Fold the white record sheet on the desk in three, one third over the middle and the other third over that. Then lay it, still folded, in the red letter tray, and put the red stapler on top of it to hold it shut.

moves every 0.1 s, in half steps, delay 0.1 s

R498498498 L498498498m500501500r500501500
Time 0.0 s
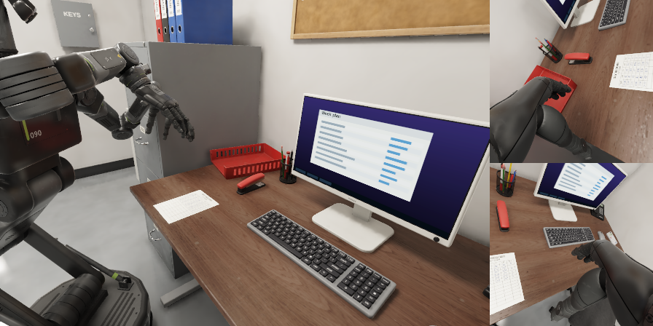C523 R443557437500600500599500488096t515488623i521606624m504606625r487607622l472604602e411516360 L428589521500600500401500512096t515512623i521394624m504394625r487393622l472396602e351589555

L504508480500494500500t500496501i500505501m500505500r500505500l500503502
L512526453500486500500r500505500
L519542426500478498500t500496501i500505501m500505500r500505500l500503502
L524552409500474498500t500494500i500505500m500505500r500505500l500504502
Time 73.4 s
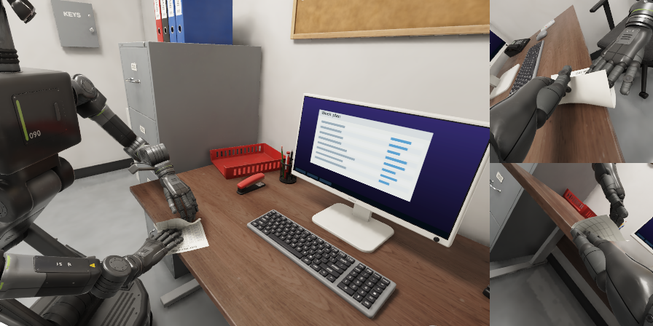C523 R436654405514590542528456585030t556604575i527644597m504653601r482645597l460623585e378576324 L445631437504599486424512564000t555396574i521394624m505394625r487393622l468397603e383603524

L512522514501502504500
Rm500490511 L504524513501502506500
L500526510
L499526508
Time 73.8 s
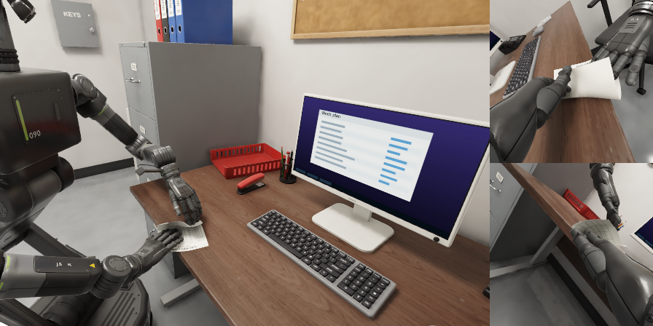C523 R436654405514590542528456585030t556604575i527644597m505654602r482645597l460623585e378576324 L446635439501599486425509565000t555396574i521393624m505394625r487393622l468397603e384602525

Rm499490510 L497520504
L497514504
Ri500496504
Lm499500500
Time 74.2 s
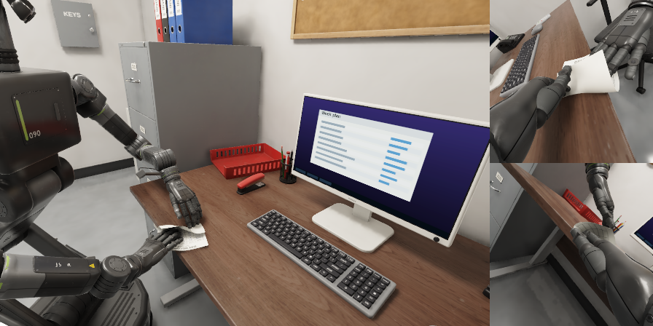C523 R436654405515590542528456585030t556604575i527643597m504653602r482645597l460623585e378576323 L446638440501599486425510565000t555396574i521392623m505393625r487393622l468397603e382603525

Ri500496504 L500506500m498501501
hold
Lm498502502
hold
R498506498 Lm498501501
R498496498
R497488495 Lm498500500
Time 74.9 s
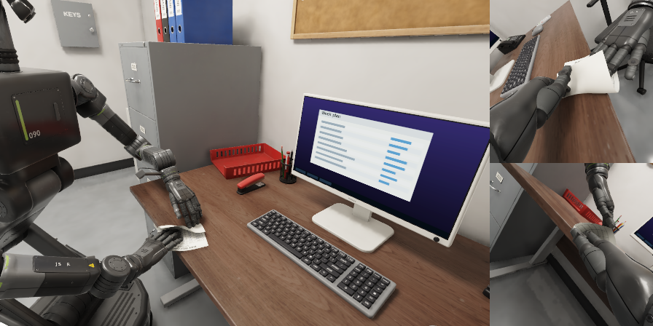C523 R436653405514590541529456585028t556604575i526642598m504652604r482645597l460623585e378576323 L446638440502599486425511565000t555396574i521393624m504394626r487393622l468397603e382603526

R492488488i501498502 Lm498500499
R484490475i501500500m500494506
R474494455i500503497m501496503 Lm499499499
R468496438m501498501
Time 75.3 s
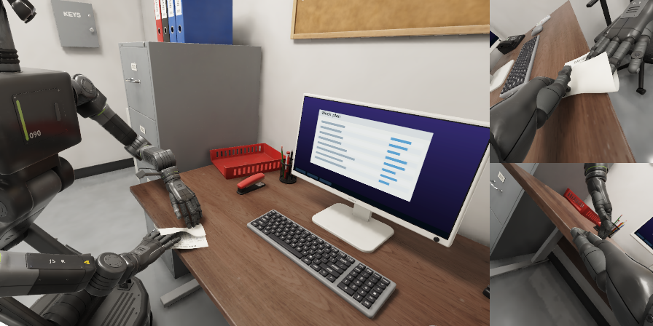C523 R433651400514591539529458586025t556604575i527641599m503647608r482645597l460623585e376572319 L446638440501599486425511565000t555396574i521392623m503394625r487393622l468397603e382603526

R466498427i500503497m501500500 Lm500498500
R472488430m501501499 Lm500498501
R480470444m500504497 Lm501498502
R491454462m500505495 Lm501499502
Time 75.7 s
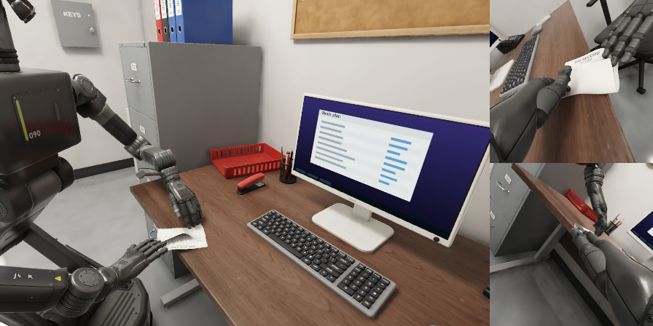C523 R428649386514591539529459586028t556604575i527644597m505649607r482645597l460623585e367567312 L446638440502599486425510565000t555396574i521393624m504393625r487393622l468397603e382603526

R497450483m500504495 Lm501500502
R500450498 L500506502501500504500m500502501
R503452509 Lm499503501
R505460509 Lm499504500
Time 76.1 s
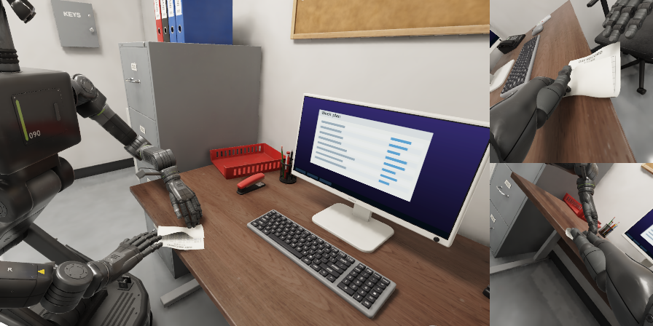C523 R427639384513591539529459586029t556604575i527644596m504653602r482645597l460623585e365561309 L446638440501599485425511565000t555396574i521394624m505392626r487393622l468397603e382603526

R503478507 Lm498505499
hold
Lm498506499
Lm499506500
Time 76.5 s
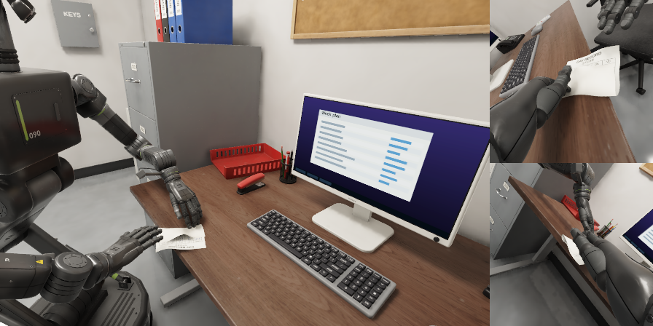C523 R428636385513591539529459586030t556604575i527644596m504653602r482645597l460623585e366559308 L446638439501599485425510565000t555396574i521393624m503394624r487393622l468397603e382603526

Lm499506501
Lm500504503
Lm501503504
R502500502 Lm501504504
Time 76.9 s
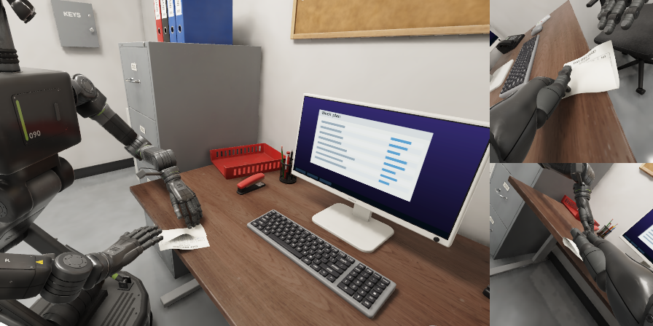C523 R427636385513591539529459586030t556604575i527644596m504653602r482645597l460623585e366559308 L447638440501599485425511565000t555396574i521394624m504395626r487393622l468397603e382603526

Lm502501503
Lm501500501
Lm501499499
Lm500497496
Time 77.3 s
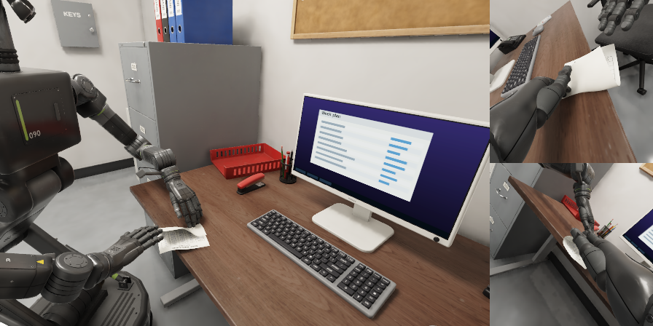C523 R428637385513591539529459586030t556604575i527644596m504653602r482645597l460623585e366559308 L446638440502599485425511565000t555396574i521394624m505394627r487393622l468397603e382603526

Lm500495495
Lm499496496
Lm498498499
Lm499502502
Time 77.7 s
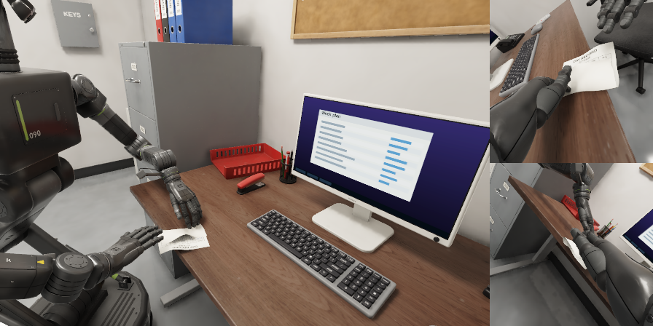C523 R428637385513591539529459586030t556604575i527644596m504653602r482645597l460623585e366559308 L446639440501599486425510565000t555396574i521394624m504390622r487393622l468397603e382603526

Lm500503503
Lm501503503
Lm501506504
Lm502508504
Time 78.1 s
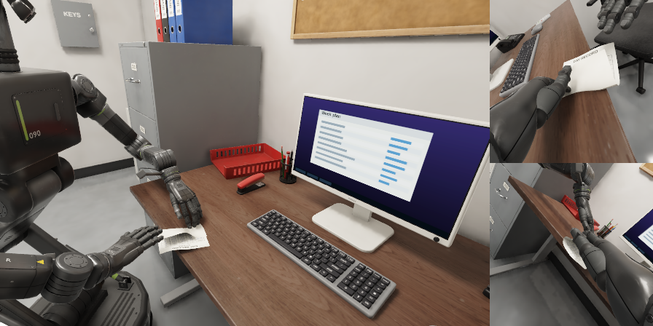C523 R428637385513591539529459586030t556604575i527644596m504653602r482645597l460623585e366559308 L446638440501599486425510565000t555396574i521394624m504392625r487393622l468397603e382603526

Lm502509504
Lm502510503
Lm502510501
Lm501507499
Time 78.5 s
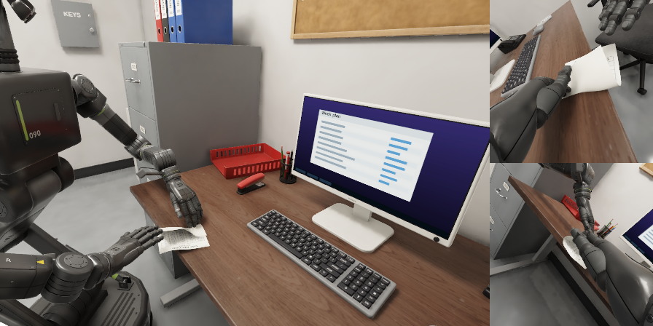C523 R428637385513591539529459586030t556604575i527644596m504653602r482645597l460623585e366559308 L447638440502599485424511565000t555396574i521394624m505394627r487393622l468397603e382603526

Lm500503498
R500498502 Lm499502498
R511498518 Lm498502498
R525500541 Lm498502500
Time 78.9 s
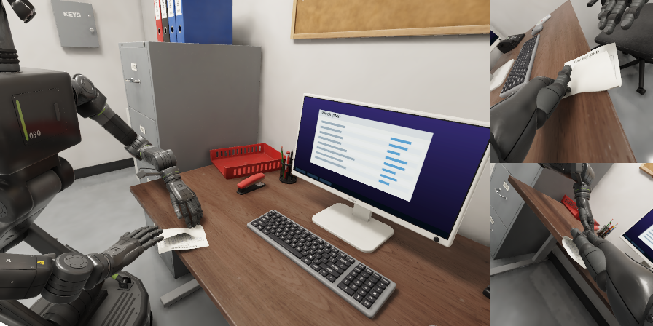C523 R428637386513591539529459586030t556604575i527644596m504653602r482645597l460623585e366559309 L446638440501599486425510565000t555396574i521394624m504393623r487393622l468397603e382603526

R531504554 Lm498503502
R527508552 Lm498504504
R519514544 Lm499507505
R511520539
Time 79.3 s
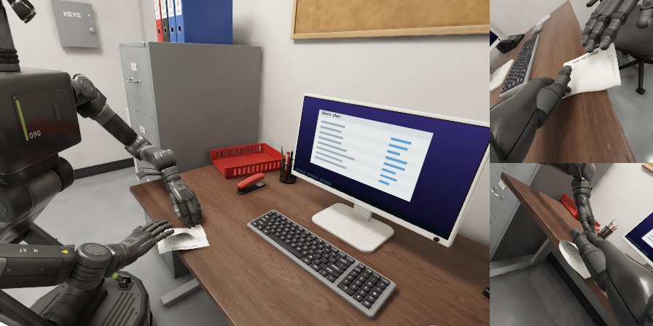C523 R434638396513591539529459586030t556604575i527644596m504653602r482645597l460623585e374562314 L446638440501599485425511565000t555396574i521394624m503394626r487393622l468397603e382603526

R506528534 Lm500505503
R505532527 Lm501504501
R500536522 Lm501502499
R495538517 Lm501500497
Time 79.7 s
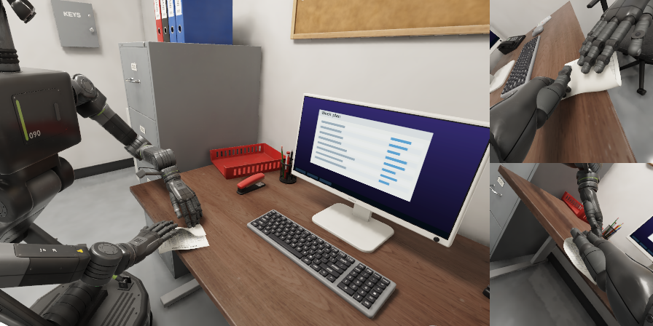C523 R435645402513591539529459586030t556604575i527644596m504653602r482645597l460623585e377568318 L447638440502599485425511565000t555396574i521394624m504395627r487393622l468397603e382603526

R491538517 Lm501497496
R489534514 Lm500498497
R489528516 Lm500499499
R492526513 Lm499501502
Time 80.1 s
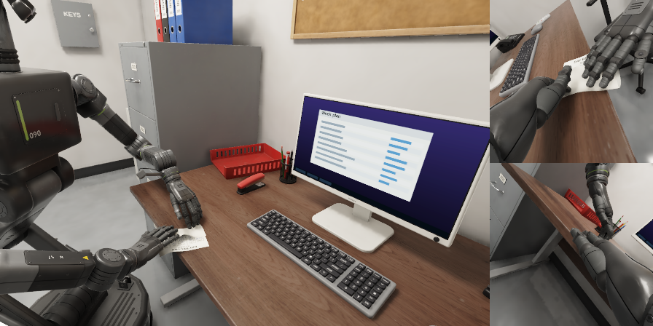C523 R433651404513591539529459586030t556604575i527644596m504653601r482646596l460623585e377572320 L446639440501599486425510565000t555396574i521394624m505392622r487393622l468397603e382603526

R492526511i500499501m500500501 Lm498505504
R492524509i500498502r502498504 Lm498508505
R495522505i500498502 Lm498508505
Rm500498502r502496506 Lm499507504
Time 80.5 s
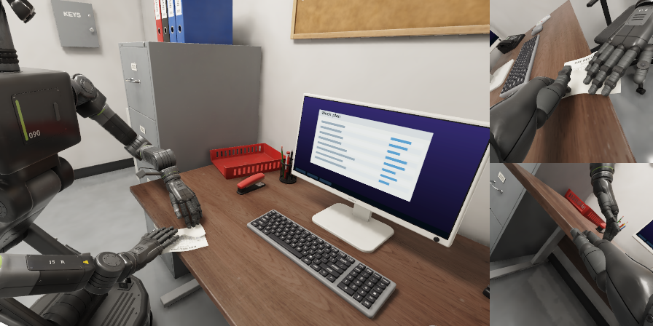C523 R432654406515590541529457585030t556604575i526644596m504655600r481649593l460625582e376577322 L446638440501599485425511565000t555396574i521394624m503395626r487393622l468397603e382603526

Ri500499502r502496505l501497504 Lm500506503
Ri501499502m500497503r502496505l501496505 Lm501504500
Rl501495505 Lm502501498
Rm501496504r501494506l501495506 Lm502496496
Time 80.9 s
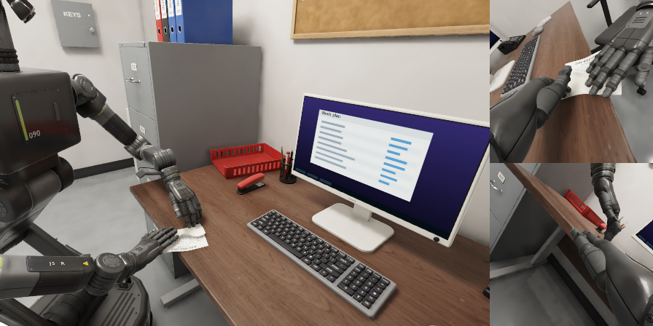C523 R432654406515590541529456585031t556604575i527644596m504655600r483647595l460625582e375577322 L446638440502599485425511565000t555396574i521394624m504394626r487393622l468397603e382603526

R496512499i500498502r501494506l501495506 Lm502495496
Ri500498502m500497504l501494506 Lm501497497
Ri500499501r501495505l501494506 Lm500499499
Ri500498502m501497504l501494507 Lm499502502
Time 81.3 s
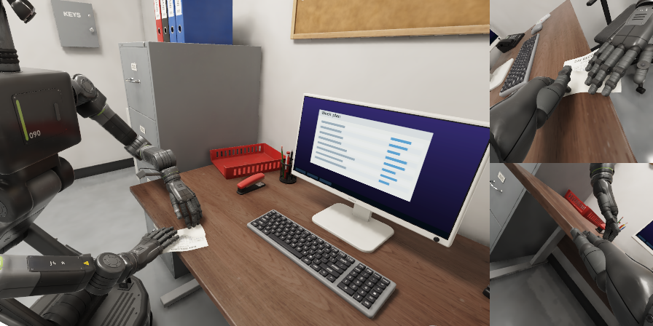C523 R433654407516590541528456585030t556604575i527644597m504654601r483645597l460624583e375577322 L446639440501599486425510565000t555396574i521394624m505391622r487393622l468397603e382603526

L500500498
Rr500496504l501494507 L500486500m499504503
L498472500m498505504
L492462497499500496500m499504503
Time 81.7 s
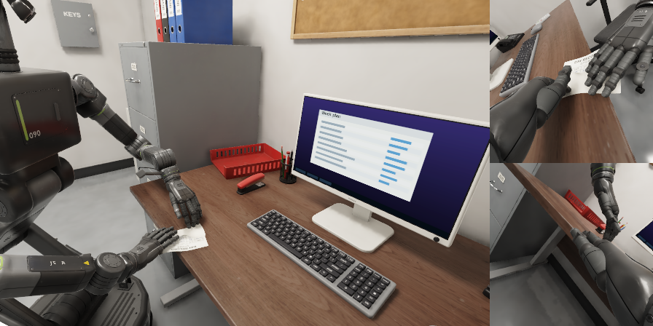C523 R433654407515590541528456585030t556604575i527643597m504654602r483644598l460623584e375577322 L446636440500599486425509565000t555396574i521394624m504394626r487393622l468397603e383602526

Rm501496504 L483466495496498489500m500501500
Ri499498502 L467480490494496479500m501498498
Rr500497504l500494506 L454492486489496472500
L446500482488496467500
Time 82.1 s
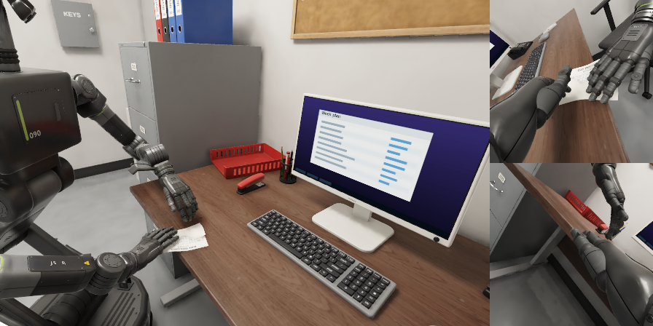C523 R433654407515590541528456585029t556604575i527643597m504654601r483644598l460622586e375577322 L441632438513598482425521563000t555396574i521394624m504394625r487393622l468397603e376605527

L452500485487496469500
L469500490493496481500
L488500498497498491500
Rl501496504
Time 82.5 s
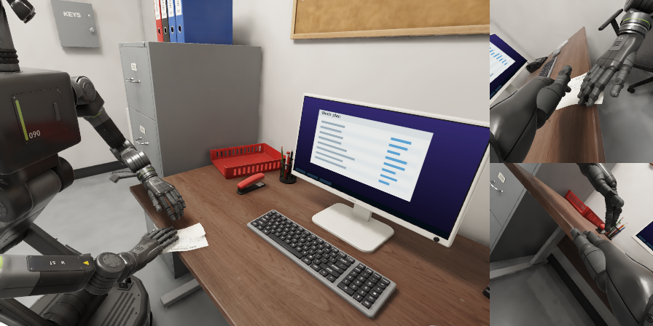C523 R432654407516590541528456585029t556604575i526643597m504653602r482645598l460622586e375577322 L435632436527593477428536559000t555396574i521394624m504394625r487393622l468397603e364609527

R496514497
Ri500499502l501497504
Rl501498503 Li502483492m500470491r497471484l496488491
Rl501498502 Lt500499498i505465475m500457481r495463476l493482485
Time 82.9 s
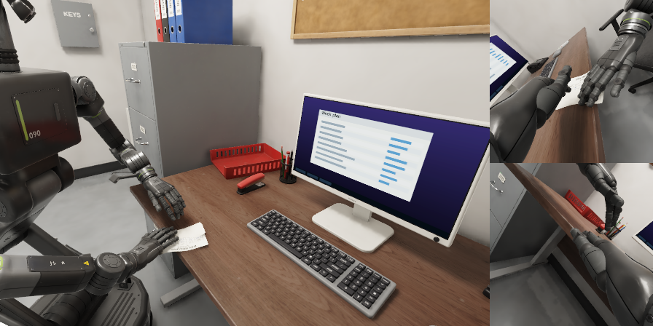C523 R432654407515590541528456585030t556604575i527644597m504654601r482645597l460621587e375577322 L435632436528593477428536560000t555396574i522390622m504385624r486385619l467394601e363609527

Ri500499500m501496505l501498502 Lt500499500i505468476m500463479
Lt500499499i503483485m500485488
Ri500499501m501495506l501498502 Li501494493m500493493r500496496l498497496
Ri500498502l501499501 Lt500501501i500497496l499498497
